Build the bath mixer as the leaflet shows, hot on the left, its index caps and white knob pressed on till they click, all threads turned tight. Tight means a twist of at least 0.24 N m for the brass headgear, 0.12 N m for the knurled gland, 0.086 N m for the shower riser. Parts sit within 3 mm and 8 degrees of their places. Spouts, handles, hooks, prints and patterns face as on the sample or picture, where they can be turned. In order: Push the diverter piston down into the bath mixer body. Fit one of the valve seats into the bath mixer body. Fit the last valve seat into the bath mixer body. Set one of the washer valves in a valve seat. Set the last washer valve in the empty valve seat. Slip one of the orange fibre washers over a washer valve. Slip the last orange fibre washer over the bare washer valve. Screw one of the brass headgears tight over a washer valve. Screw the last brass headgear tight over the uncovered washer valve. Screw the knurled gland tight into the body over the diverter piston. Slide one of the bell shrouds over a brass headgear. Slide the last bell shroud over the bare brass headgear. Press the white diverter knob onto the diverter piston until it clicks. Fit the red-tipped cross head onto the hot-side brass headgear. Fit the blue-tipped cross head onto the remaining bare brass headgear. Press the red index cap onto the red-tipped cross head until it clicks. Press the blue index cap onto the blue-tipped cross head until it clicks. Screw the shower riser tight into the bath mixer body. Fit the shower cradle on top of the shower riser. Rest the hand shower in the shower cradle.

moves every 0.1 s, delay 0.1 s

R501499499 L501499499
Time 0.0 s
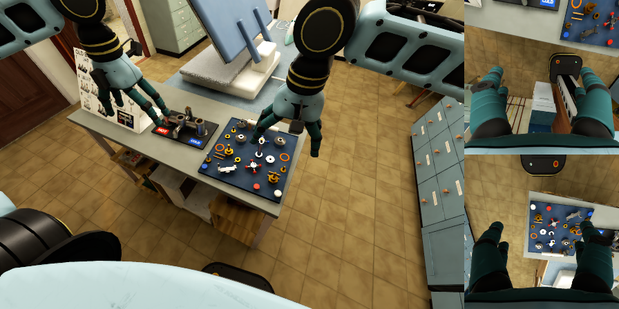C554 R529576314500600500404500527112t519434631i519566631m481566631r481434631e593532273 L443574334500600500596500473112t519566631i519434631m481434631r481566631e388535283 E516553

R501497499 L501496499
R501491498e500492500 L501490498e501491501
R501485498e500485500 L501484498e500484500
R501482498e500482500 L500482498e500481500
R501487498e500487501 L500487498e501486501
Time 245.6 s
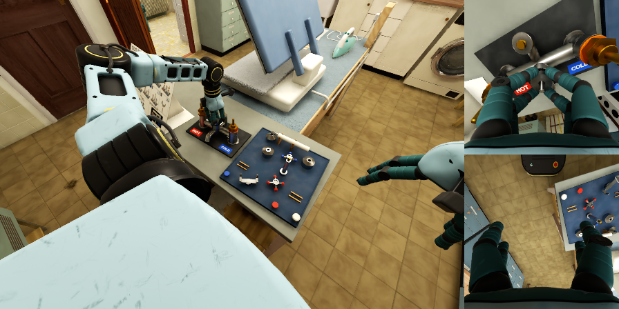C554 R576576278500600500441500580112t519434631i519566631m481566631r481434631e601531205 L482634391500600500528500404009t519513630i519488631m481488630r481511630e434552337 E554553

L500498498500572500500
L500498498501572500500
L500498497501573500500
L500498497500573500500
L500498497500573500500
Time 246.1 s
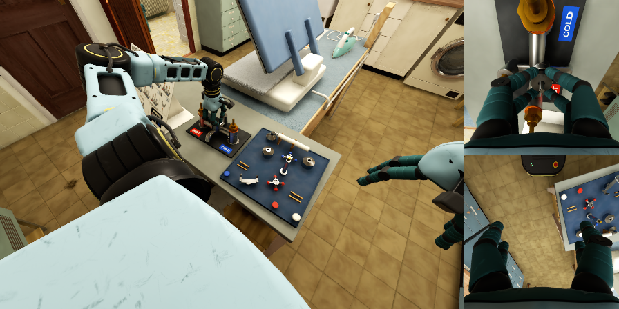C554 R576576277500600500441500580112t519434631i519566631m481566631r481434631e601531205 L482635391500600500430500428008t519512630i519488631m481488630r481511630e434552337 E554553

L499498497500573500500
L499497497500573500500
L499497497500573500500
L499498497500572500500
L499497497500572500500
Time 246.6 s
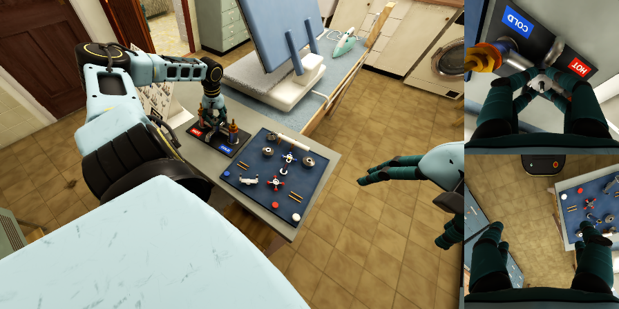C554 R576576277500600500441500580112t519434631i519566631m481566631r481434631e601531205 L482635391500600500403500526008t519512630i519488631m481488630r481511630e434551337 E554553

L499497497501573500500
L499498497501573500500
L499497497500573500500
L499497497500573500500
L499497498500573500500
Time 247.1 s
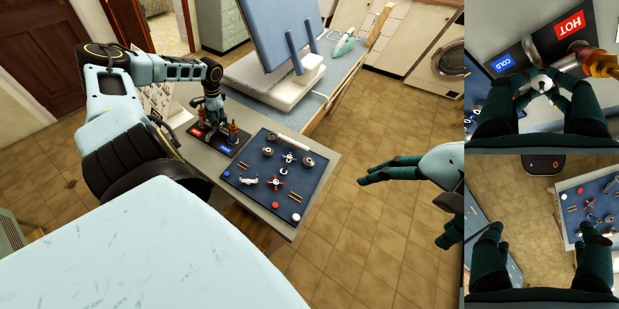C554 R576576277500600500441500580112t519434631i519566631m481566631r481434631e601531205 L482635391500600499475501597008t519513630i519488630m481489630r481511630e434552337 E554553

L499497498501571500500i500515493m501512495
L499497498501554500500
hold
hold
hold
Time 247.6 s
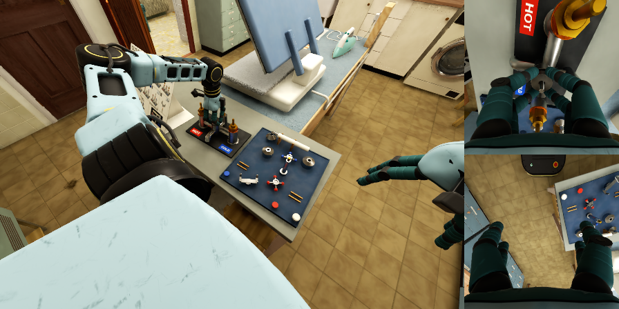C554 R576576277500600500441500580112t519434631i519566631m481566631r481434631e601531205 L482635391500600500542500591008t519513630i519488630m481489630r481511630e434552337 E554553

L499497498500501500500
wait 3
Lt500495498i500510496m500507497r500491496
Lt500499500i500502500m500501500r500498500
Lt500502500i500498500m500498500r500502500
Lt500504500i500496500m500496500r500504500
L499498498t500504499i500496499m500496499r500504499
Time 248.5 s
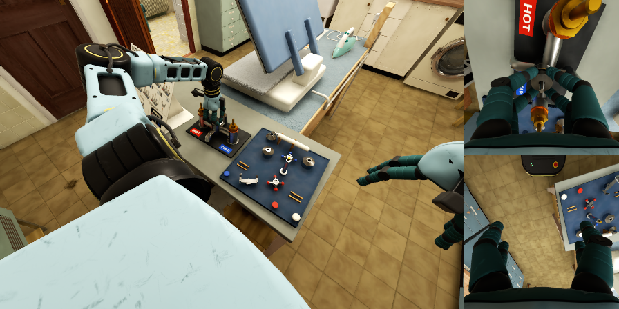C554 R576576278500600500441500580112t519434631i519566631m481566631r481434631e601531205 L482634391500600500542500591012t519515631i519486631m481487631r481513631e434552337 E554553

Lt500503500m500497500
Lt500501500m500498500r500502500
Lr500501500
L500499498500491500500
L500499498500470500500t500501500i500498500m500498500r500502500
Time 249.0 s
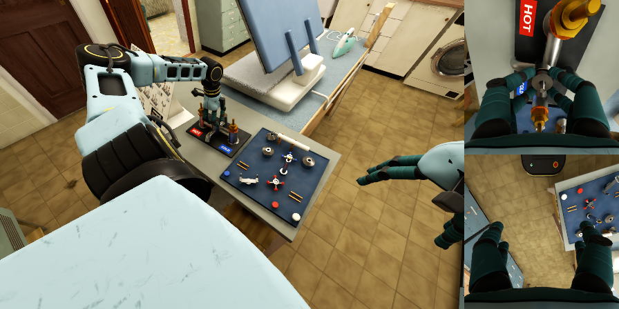C554 R576576278500600500441500580112t519434631i519566631m481566631r481434631e601532206 L482634391500600500542500591018t519518630i519483630m481483630r481517631e434552338 E554553

L499499498500448500500t500502501i500498501m500498501r500503501
L499499498500434500500i500498501m500497501
L499499499500429500500
L500499499500428500500i500499500r500501500
L500499499500428500500
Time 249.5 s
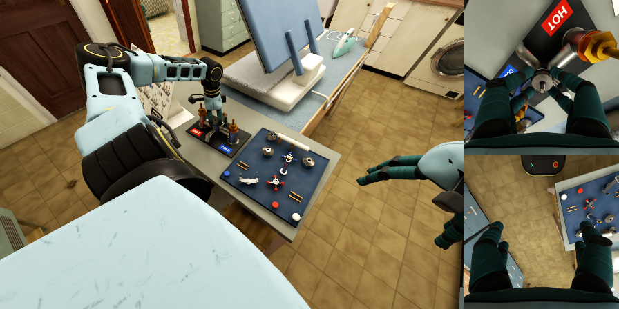C554 R576576278500600500441500580112t519434631i519566631m481566631r481434631e601532206 L482634391500600500465500594023t519520631i519481631m481481631r481519631e434552338 E554553

L500499498500428500500
L499499498500427500500
L499499498500427500500
L499499498499427500500
L500499498499427500500
